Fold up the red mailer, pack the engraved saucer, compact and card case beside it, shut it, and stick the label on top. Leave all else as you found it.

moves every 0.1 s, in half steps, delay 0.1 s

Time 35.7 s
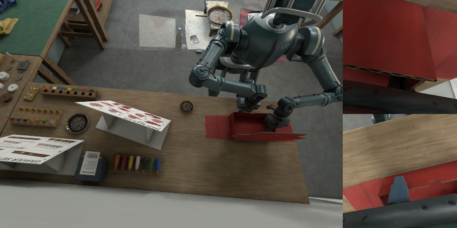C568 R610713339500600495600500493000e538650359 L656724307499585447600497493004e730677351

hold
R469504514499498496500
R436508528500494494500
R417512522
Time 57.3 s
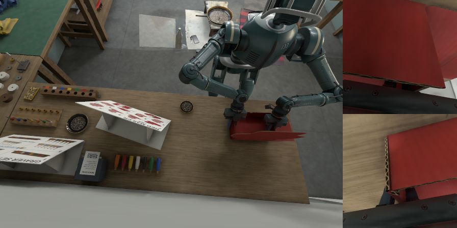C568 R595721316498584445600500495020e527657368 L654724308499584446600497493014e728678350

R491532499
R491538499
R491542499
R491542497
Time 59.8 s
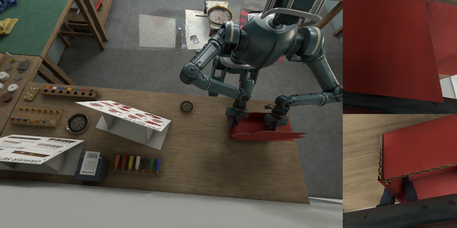C568 R596718316498584446600500495019e528656367 L655723307500580440600496493009e730678351

L503524501498500501500
L503526503502502499500
L504528505504500499500e501500502
L506528505506500498497e501500502
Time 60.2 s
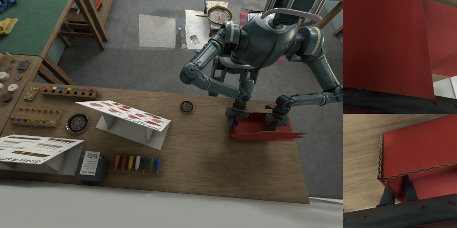C568 R596718316498584446600500495019e528656367 L655723307498581441600497493004e730678351

L506530505506500498500
L506530506507500496500
L506530506507500496507
hold
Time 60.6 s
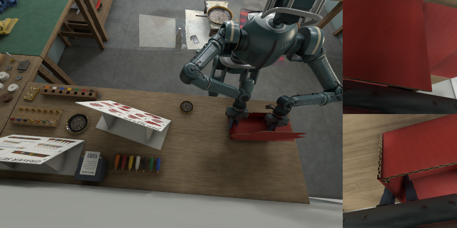C568 R596718316498584446600500495019e528655367 L655723307498582443600498493003e730677351

hold
hold
hold
hold
R498504501
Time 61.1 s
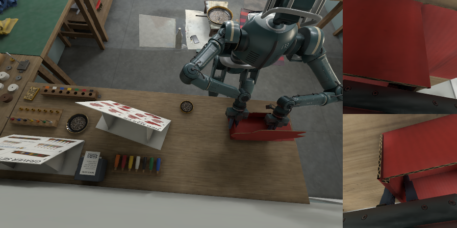C568 R596718316498584446600500495019e528655367 L655724307498584445600498493003e730677351

R498508501
R499512503
R497512503
R496512501
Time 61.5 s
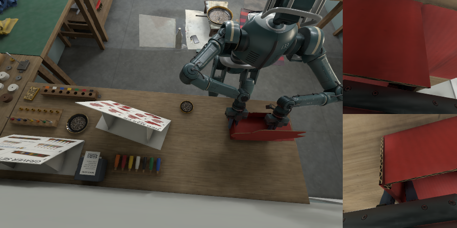C568 R596719316498584445600500495019e528656367 L655724307498584445600498493003e730677351

R497514499
R499516498
R499516498
R499516498
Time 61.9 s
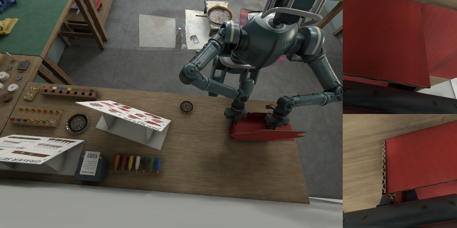C568 R596721317498584446600500495019e527657367 L656724307498584445600498493003e730677351

hold
hold
hold
R499512496498500501495
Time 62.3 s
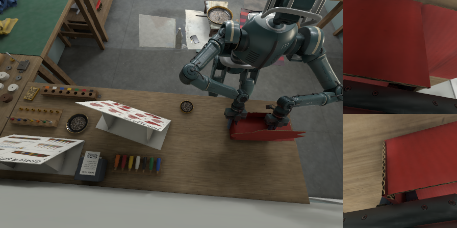C568 R596721317498584446600500495019e527657367 L656724308498584445600498493003e730677351

hold
hold
hold
R497512497499502503493
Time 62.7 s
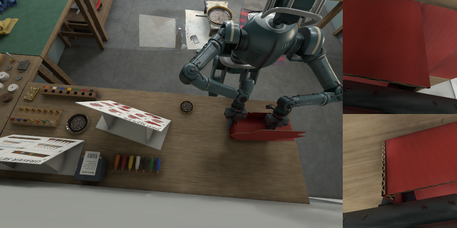C568 R596721317498584446600499496014e527657367 L656724308498584445600498493003e730677351

hold
R497512497
hold
R497512497498502501497
hold
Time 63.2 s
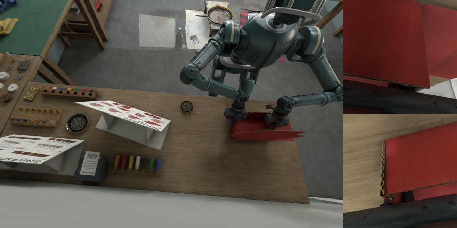C568 R596721317498585447600499495010e528657367 L656724308498584445600498493003e730677351

R497512497498500501500
hold
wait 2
R495506497497500503503
R491500497498500507510
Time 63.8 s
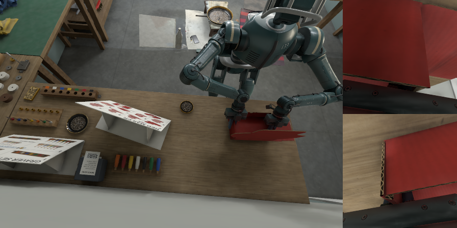C568 R596721317497584447600500495009e528657367 L656724308498584445600498493003e730677351

R489494497499500511500
R492490496499500509500
R495490497497500505500
R497496497
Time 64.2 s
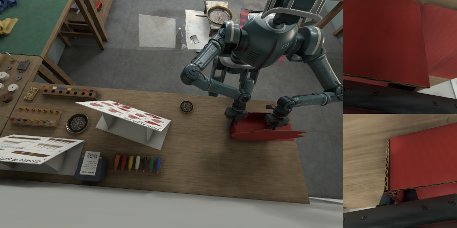C568 R595720317492584447600506495020e529656366 L656724308497584445600498492003e730677351

R495506497
R495514497
R494518495499502503500
R495524497
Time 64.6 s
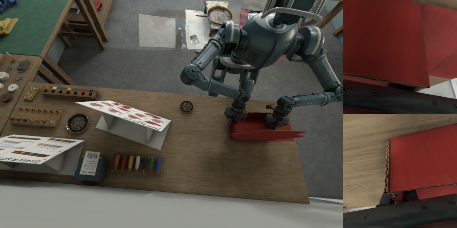C568 R595721317493584446600506496020e529656366 L656724308498584445600498493003e730677351

R493530498 L503526503
R493536498
R493536498
hold
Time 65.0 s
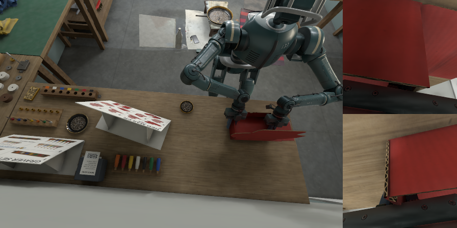C568 R595722317493584446600505496020e529657366 L656724308498584445600498493003e730677351

hold
R492532496
hold
hold
R492532494495502506494
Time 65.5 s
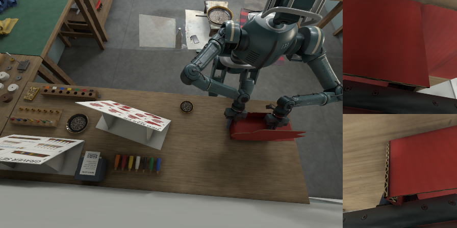C568 R595722317493585447600505496019e529657366 L656724308498584445600498493003e730677351

hold
hold
R490530495
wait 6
R490530495496504508485
hold
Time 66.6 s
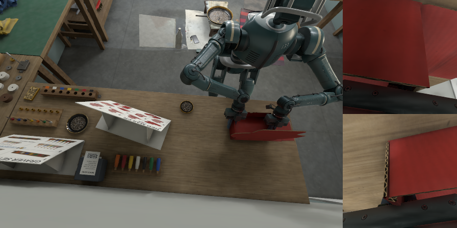C568 R595722317495585448600504497015e528657366 L656724308498584445600498493003e730677351

hold
R484530495
hold
R484530495495506510500
Re512504490
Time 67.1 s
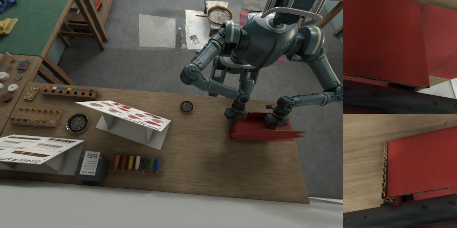C568 R596722317496585448600503498009e528657366 L656724308498584445600498493003e730677351

hold
hold
hold
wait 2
L501526502499500496510
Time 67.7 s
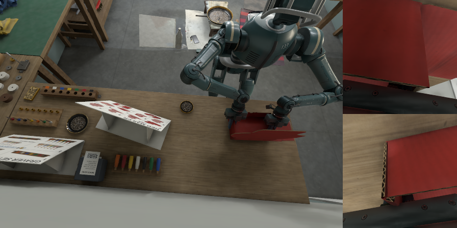C568 R596722317497585448600502497009e528656366 L656724308498584445600498493003e730678351

L496524501497500497500
L494522500495500497500
L492522500493500498500
L494520500493500498500
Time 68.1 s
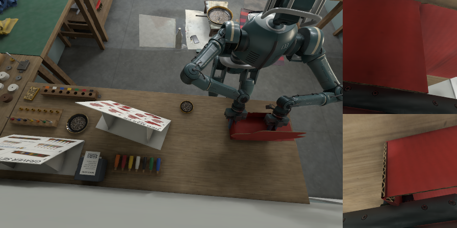C568 R596722317496585448600502497009e528656366 L656724307499583444600496493013e730678351

L496520499494500500500
L500520500494498500497
L506520500
L504520501498498501497
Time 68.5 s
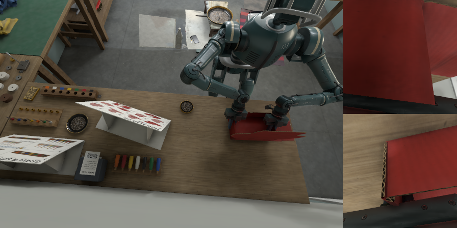C568 R596722317496585448600502497009e528656366 L656723307499581441600496493010e730678351

L501520502498500501497
hold
L501520502497500499497
hold
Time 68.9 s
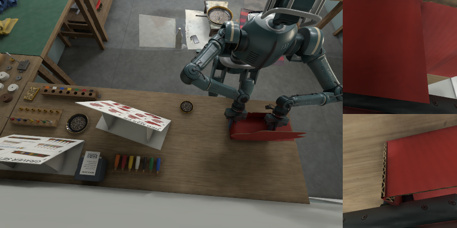C568 R596722317496585448600502497009e528656366 L656723307498581442600497492004e730678351

hold
hold
R484518495494504508510
R486506496 L504520501497498497506
R488494495495504506500
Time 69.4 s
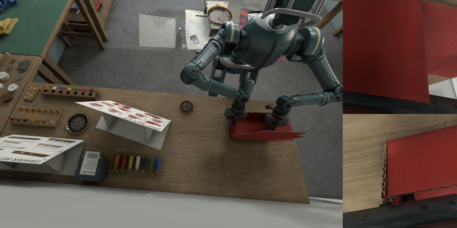C568 R596722317495585448600503496016e528656366 L655723307497581442600498492003e730678351

R495488497494502500500
R497488497494500500500 L503522503501498496500
R497492497 L504522505505498494500
L504524507507498496500
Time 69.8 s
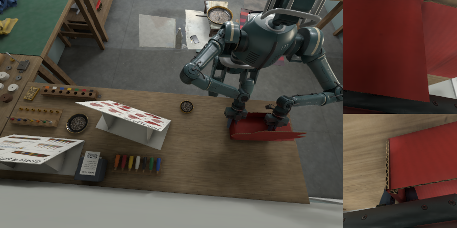C568 R595720317495584446600503495020e528655367 L655723307497582442600498493003e731678352

L504526507509500495500
L505526509511500495500
L505526509511500495500
hold
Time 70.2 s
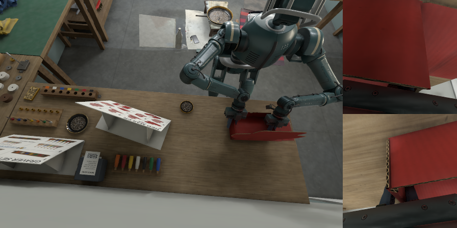C568 R595720317495584446600503495020e528655367 L655724307497584446600498493003e730678351

hold
hold
R501498497499500498492 L505526509507500496490
R505498496499500496488
R505498496499502496500
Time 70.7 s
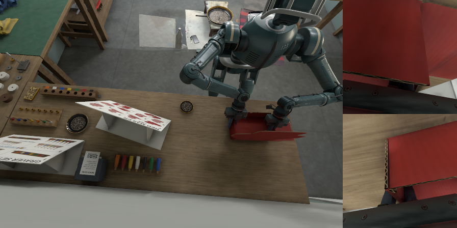C568 R596720317496584446600502496011e528655367 L655724308497584446600499492003e730678351

R501498497 L506524506506500494510
R503498497499500498500 L502520506507498496506
R501498497499500498497 L499516503505496496509
L488510502504498501500
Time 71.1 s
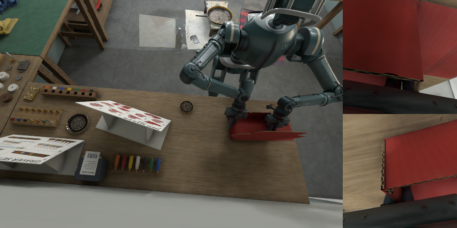C568 R596719317497584446600501495009e528655367 L656724308499585447600497494009e730678351

L487504498
L489500499503500501500e492494496
L492498500501500502500e495492497
L494496500
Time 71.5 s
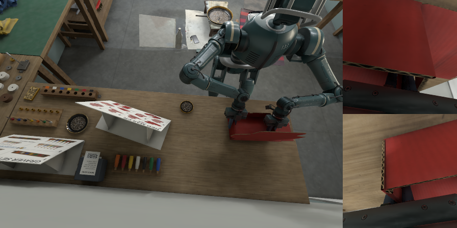C568 R595719317497584446600501495009e527655367 L655723307500585448600497495013e728678350

L500496500
L502496499500500500503
L506498500
L506500500500500500495
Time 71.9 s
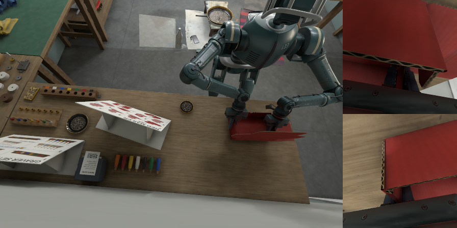C568 R596719317497584446600500495009e528655367 L655723307499585448600498495016e728677350

hold
L500502500
L500502500500500500490
hold
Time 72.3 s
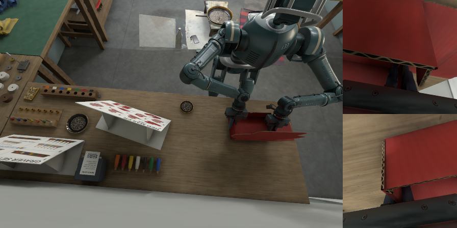C568 R596719317497584446600500495009e528655367 L655723307499585448600498495006e729677350

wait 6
R501498502
hold
hold
hold
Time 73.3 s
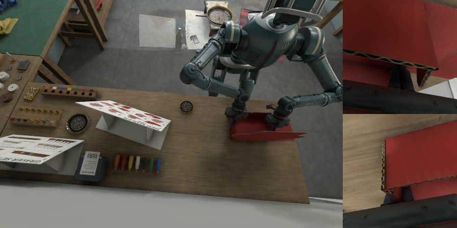C568 R596719317497584446600500495009e528655367 L655723307499585448600499495003e729677351

R496500501501500502503
R494500502501500504510
R492502500499500504500
R492502500499500504500
L500502500
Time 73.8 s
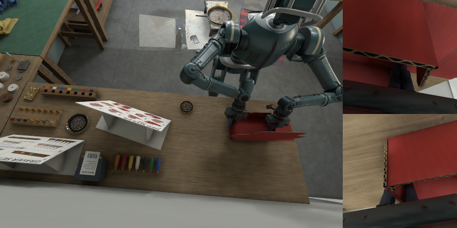C568 R595719317495584446600503495019e528655367 L655723307499585448600498495003e729677351

L501504502
L501506502
L501508502
L501514504501500497500
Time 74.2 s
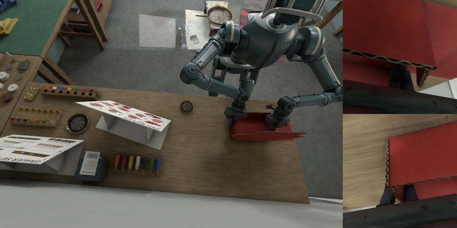C568 R595719317494584446600504495019e528654367 L655723307499585448600499495003e729677351

L503518503505500496500
L504524505507500496500
L504528507508500493500
hold
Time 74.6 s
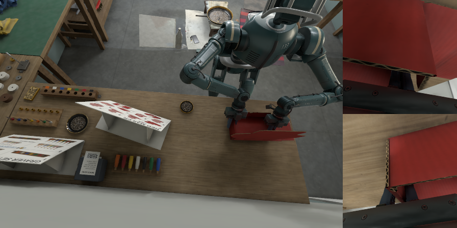C568 R595719317494584445600504495019e528654367 L655723308499584446600498495003e729677351

L504526505
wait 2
R497502499
R496504499
R496512499
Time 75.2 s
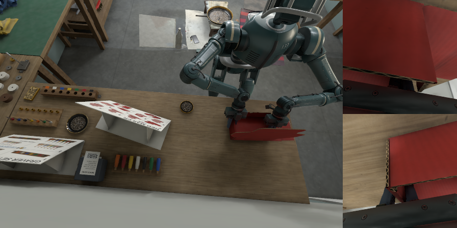C568 R595719317494584445600503495019e528655367 L655724308499585447600498495003e729678351

R496520499
R494522500
R494524500
R493530498
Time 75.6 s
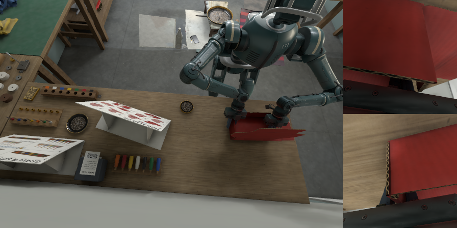C568 R595721317495584445600503495019e528656367 L655724308499585447600498495003e729678351

R491534499
R491534499
hold
hold
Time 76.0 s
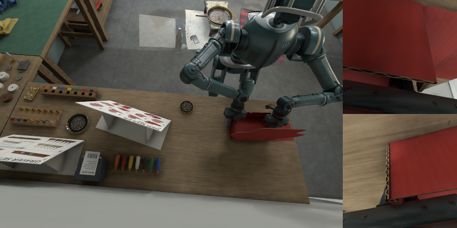C568 R595722317495584447600503495019e528656367 L655724308499585447600498495003e729678351

hold
R496524495497500503493 L502510499506498500511
R500518494494500502488 L501492496507496502500
R501512491 L498456494511498503500
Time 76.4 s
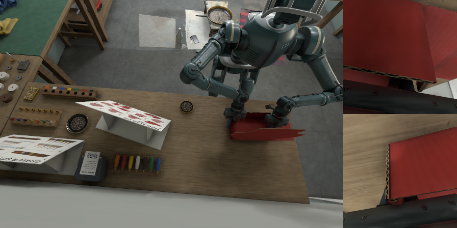C568 R595722318496585448600503496016e528656367 L655724308499585447600499495008e729678351

R501508489493504504500 L497420497515500500500
L500408500518500498500e488446481
R500510494494502502497 L506414500520500498496e491448484
R498518494494500502500 L531444505521500500500e515466502
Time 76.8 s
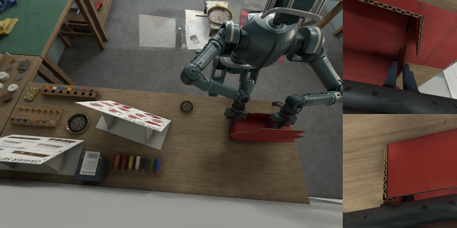C568 R596722317496585448600503496009e529656366 L655709307498590457600500496014e728670348

R496526495494498502500 L555478510525500501497
L576504510527500500500
L583518512529500499495
L579528513527500500500
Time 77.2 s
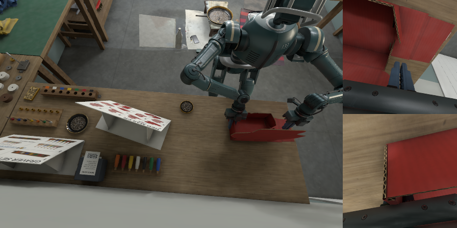C568 R596722317496585448600502497009e529656366 L667702310498596474600501496004e735666351

L572532509521500500500
L566542505516500497500
L561550502511500496500
L555554502510500497500
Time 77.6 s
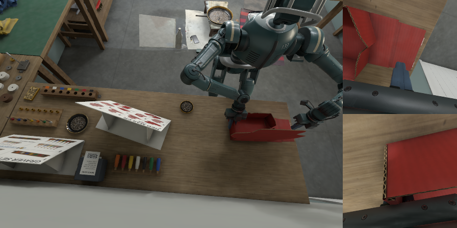C568 R596722317496585448600502497009e529656366 L683708312498599490600502496000e745668359

L551554501510500497500
L551552501510500497500
L546550500508500498500
L527538498506500498500e510502512
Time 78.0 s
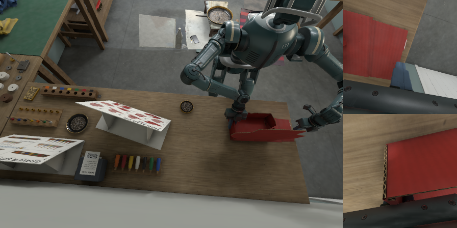C568 R596722317496585448600502497009e529656366 L695720313500600498600500496000e750671365

L506522498502500499500
L491510499
L487504500
L483502499
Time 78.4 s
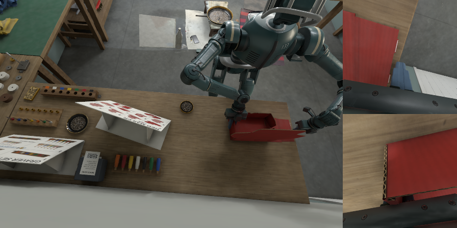C568 R596722317496585448600502497009e529656366 L698726314500600500600500497000e751671366

L485502498
L489502499
L495502497
hold
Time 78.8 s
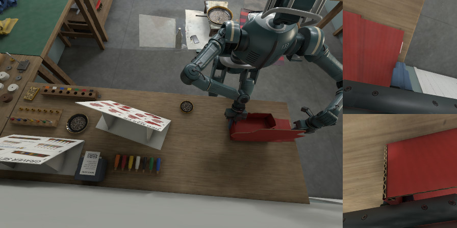C568 R596722317496585448600502496009e529656366 L696726314501600500600499497000e750672365

hold
L497480499
L492460502
L465468509
R494526495 L433486519
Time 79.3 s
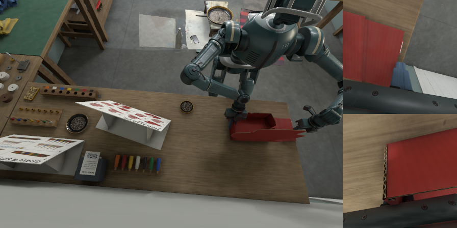C568 R596722317496585448600502497009e529656366 L695720314501600499600499497000e750670365

L403496526
L399502525
L414500520e453506462
L420498519e451504465
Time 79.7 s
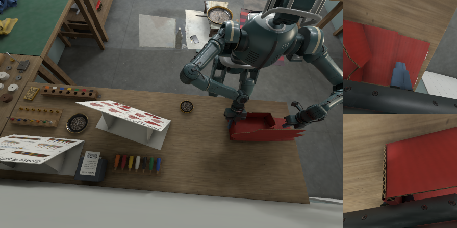C568 R595722317497585448600502497009e528656367 L676719319501600499600499496000e742672357

L429498514e455504470
L440502508
L448502501
L462500499
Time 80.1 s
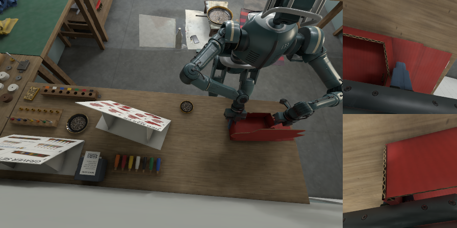C568 R595722317497585448600502497009e528656367 L662719322501600499600499496000e731673350

L519502492
L577502485
L603504481
L604504476
